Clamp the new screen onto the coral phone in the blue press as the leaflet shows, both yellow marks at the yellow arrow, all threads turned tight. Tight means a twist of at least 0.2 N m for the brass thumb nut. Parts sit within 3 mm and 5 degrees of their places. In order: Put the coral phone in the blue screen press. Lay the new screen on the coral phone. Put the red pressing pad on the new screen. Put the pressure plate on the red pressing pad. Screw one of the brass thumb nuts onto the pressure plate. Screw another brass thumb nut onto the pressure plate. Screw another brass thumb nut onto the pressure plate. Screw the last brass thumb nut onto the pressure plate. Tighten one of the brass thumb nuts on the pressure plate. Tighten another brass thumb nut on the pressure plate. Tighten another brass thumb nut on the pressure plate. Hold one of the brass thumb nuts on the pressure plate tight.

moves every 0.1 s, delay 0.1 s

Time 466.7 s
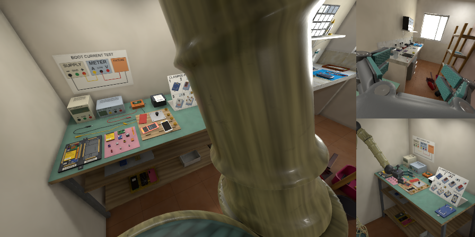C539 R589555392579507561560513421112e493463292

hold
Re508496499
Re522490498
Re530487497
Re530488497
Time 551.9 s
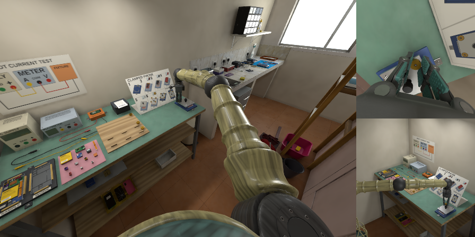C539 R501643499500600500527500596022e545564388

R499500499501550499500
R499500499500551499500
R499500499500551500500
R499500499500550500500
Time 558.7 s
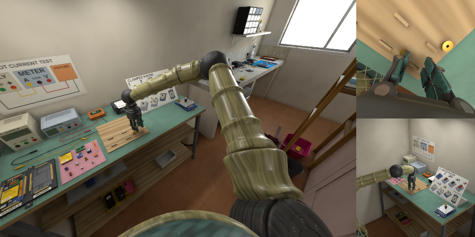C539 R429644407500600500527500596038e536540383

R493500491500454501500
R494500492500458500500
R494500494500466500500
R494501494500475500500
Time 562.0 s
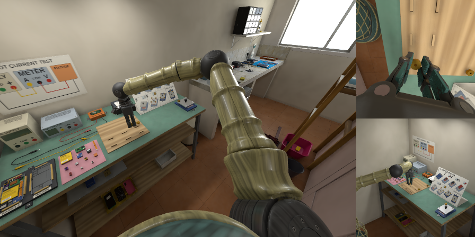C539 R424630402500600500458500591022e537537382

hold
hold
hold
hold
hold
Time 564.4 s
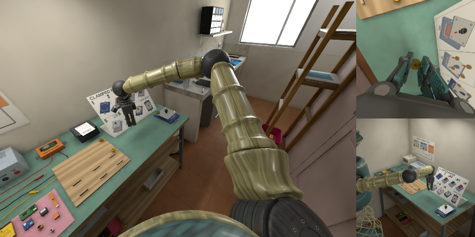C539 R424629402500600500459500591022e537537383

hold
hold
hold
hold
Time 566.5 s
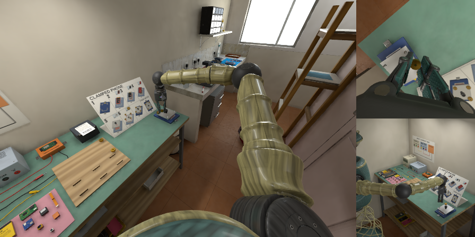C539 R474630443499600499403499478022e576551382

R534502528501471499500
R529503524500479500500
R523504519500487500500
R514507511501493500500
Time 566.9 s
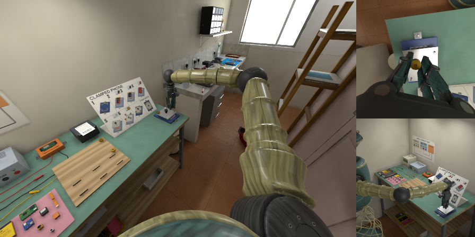C539 R488632455500600499418499443022e582555382

R506507505
R502504501
hold
hold
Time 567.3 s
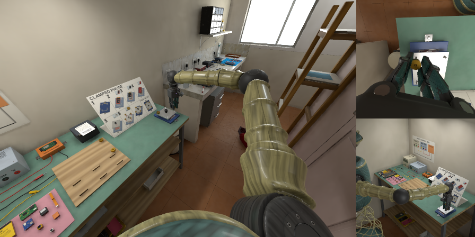C539 R491634457500600500420500440022e582556381

hold
hold
hold
R499498499
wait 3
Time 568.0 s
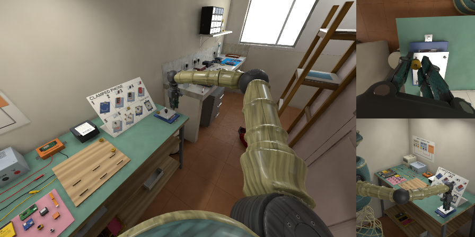C539 R491634457500600500420500440022e582555381

R499505500
R498511500500500499500
R498512499
R499510499
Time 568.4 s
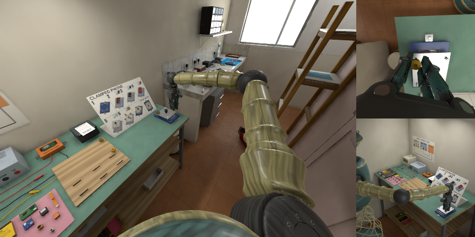C539 R491638457501600500420500440022e581557382

R500508499
R500506500
R499504499
hold
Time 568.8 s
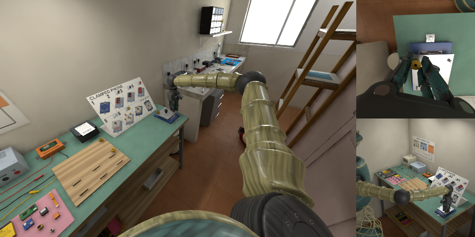C539 R491641457501600500420500440022e581558382

hold
hold
R499500500
R499503500
R499505499
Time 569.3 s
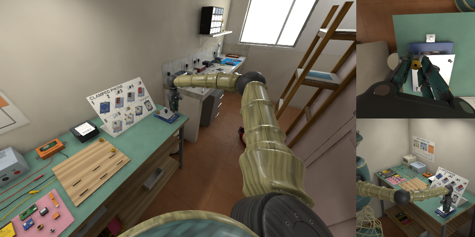C539 R491642457501600500420500440022e581558383

R500504499500502500500
R499502500500513500500
R499502500500526500500
R499502500500538500500
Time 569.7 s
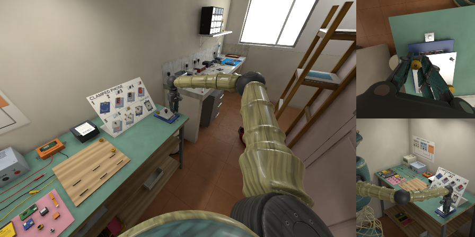C539 R491643458501600500410500457022e581558383

R499502500500547500500e499499500
R499502500500549500500
R499502499500550500500
R499502499501551500500
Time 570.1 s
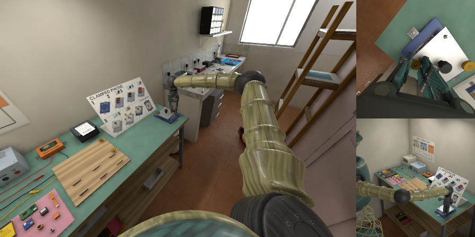C539 R491643457500600499404500529022e580557383

R499502499500550500500
R499502500500550500500
R499502499500550500500
R499502499500550500500
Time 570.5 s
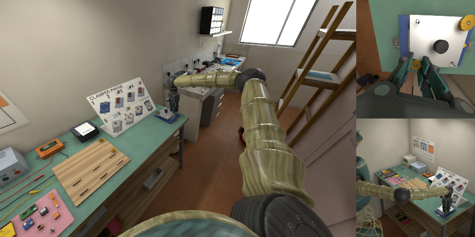C539 R491643457500600500459500591022e579554382

R499502499500550500500
R499502499500550500500
R499502500500550500500
R499502500500550500500
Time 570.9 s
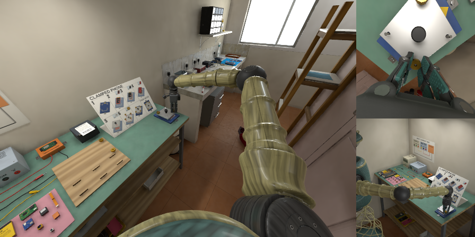C539 R491643458499600500524501597022e578551382

R499502500500550500500e498497500
R499502500500550500500
R499502500500550500500
R499502500500551499500
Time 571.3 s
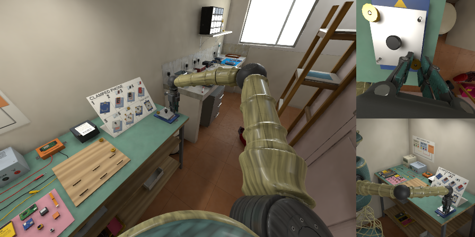C539 R491643458499600500589501546022e577549382

R499502500500551499500
R499502500501551500500
R499502500501551500500
R499502500500552499500
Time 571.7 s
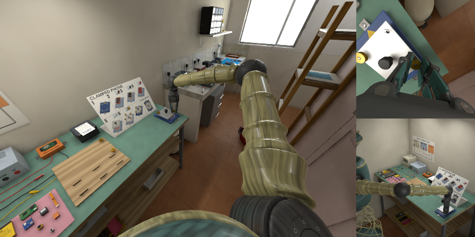C539 R491643458499600501598501480022e575545381

R499502500500552499500
R499502500500553500500
R499502500500553500500
R499502500500553499500
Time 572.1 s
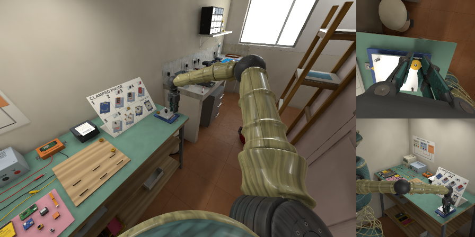C539 R491643458500600500554500416022e572540381

R499502499500553499500
R499502499500551499500
R499502499500543500500
R499502499500532500500
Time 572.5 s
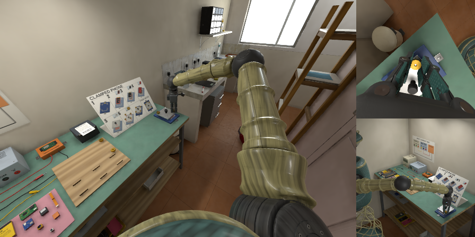C539 R491643458500600500478500402022e568535380

R499502499500517499500
R499502499500506500500
hold
hold
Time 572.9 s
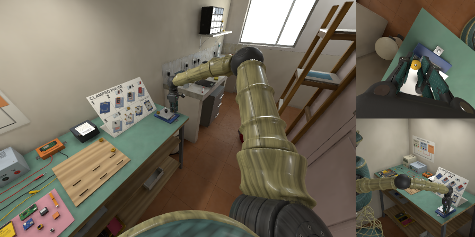C539 R491643457500600500469500405022e567534380

R499500500
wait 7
R500500500500500500510
R500500500500500500509
hold
hold
hold
hold
hold
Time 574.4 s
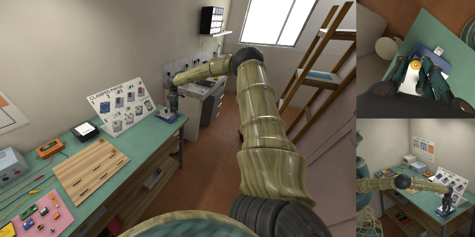C539 R491643457500600500469500405031e567534379

R499500499500491500500
R499501499500477500500
R499501499500464500500
R500500500500455500500
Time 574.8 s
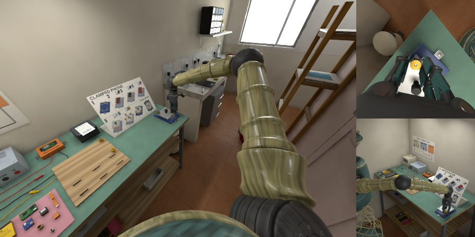C539 R491643457500600500510500400031e569536380

R500500500500450500500
R500500499500449500500
R499499499500448500500
R499499499500449500500
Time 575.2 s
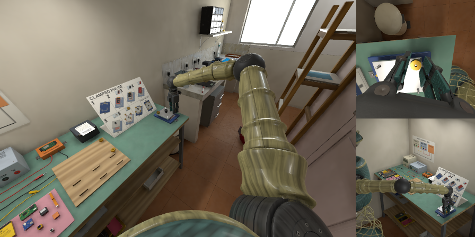C539 R491643457500600501571500429031e572541381

R500499500500449500500
R500499500500448500500
R500500499499449500500
R499500499499448500500
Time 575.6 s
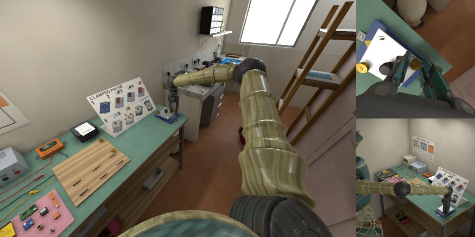C539 R491643457500600500600500500031e575545381

R499499500500448501500
R500499499500449501500
R500499499500449500500
R499499500500449500500
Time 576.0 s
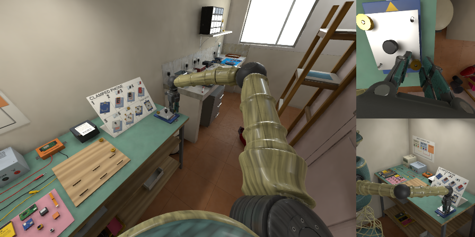C539 R491643457499600500569500572031e577549382

R499500500500449500500
R500500499500449500500
R500499499500449500500
R499499499500449500500
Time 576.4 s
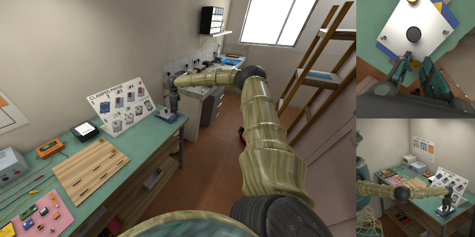C539 R491643457499600500488500599031e579552382

R499499500500448500500
R500499500500448500500
R500499500500449500500
R500500499499449500500
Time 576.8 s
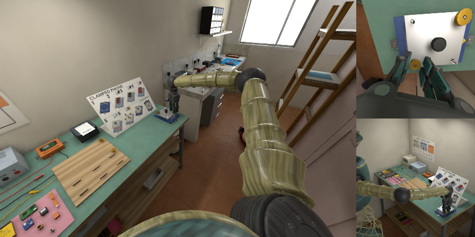C539 R491643457500600500427500569031e580555382

R499499499500449500500
R499499499500448500500
R500499499500448500500
R500500500500449500500
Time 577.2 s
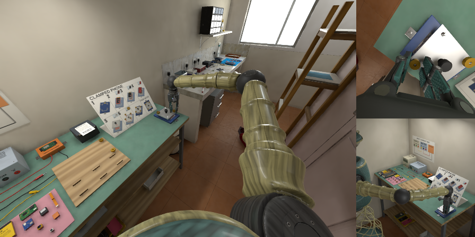C539 R491643457500600500400500497031e580557382

R499500500500455500500
R499499499500464500500
R500499499500477500500
hold
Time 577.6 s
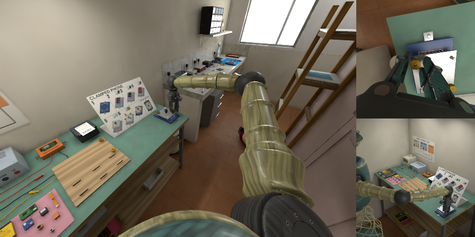C539 R491643457500600500417500444031e581558382

hold
R499499500500500500482
hold
hold
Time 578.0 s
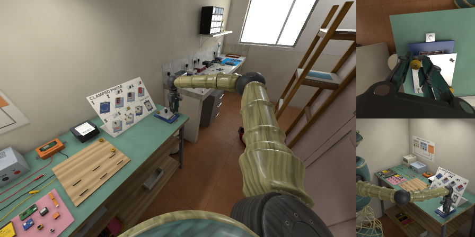C539 R491643457500600499417500444023e581558382

hold
hold
R499499499500510500500
R499499499500523499500e500502500
R499499499500536499500
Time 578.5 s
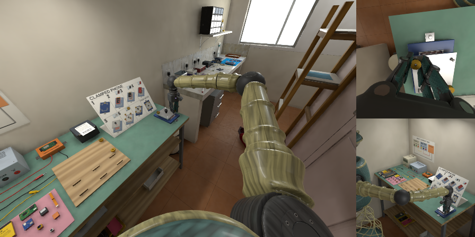C539 R491643457500600499411500454023e581559382

R499499499501545500500
R499499499501549500500
R499499499500551500500
R499499499500551500500
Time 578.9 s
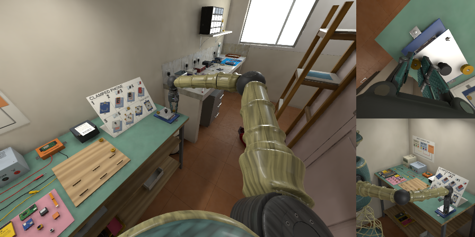C539 R491643457500600500402500521022e580557382

R499499499500550500500
R499499499500550500500
R499499499500551500500
R498499499500551500500
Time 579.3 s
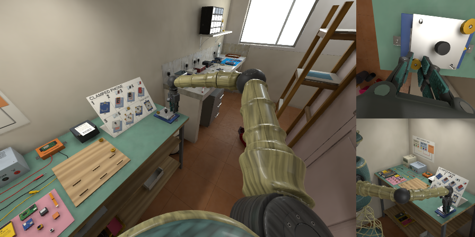C539 R491643457499600500453500588022e580554382

R498499499500551500500
R498500499500551500500
R498500499500550500500
R498500500500550500500
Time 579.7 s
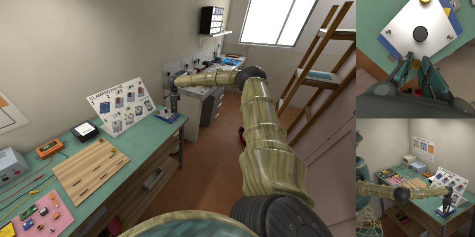C539 R491643457499600500520500598022e578551382

R498500500500551500500
R498500500500551500500
R498500500501550500500
R498500500501550500500
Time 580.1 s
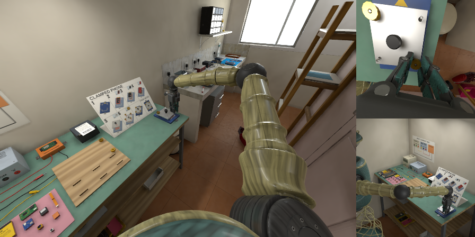C539 R491643457499600500583501556022e577548382

R498500500500550500500
R498500500500550500500
R499500500501551500500
R499500500501551499500
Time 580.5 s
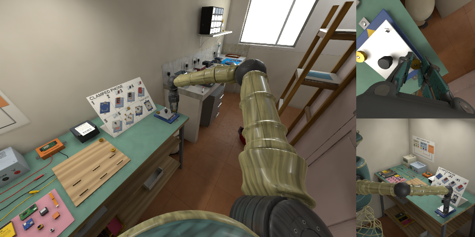C539 R491643457499600500598501482022e575544381

R499500500500551499500
R499500500500551500500
R499500500500550500500e493492499
R499500500500550499500
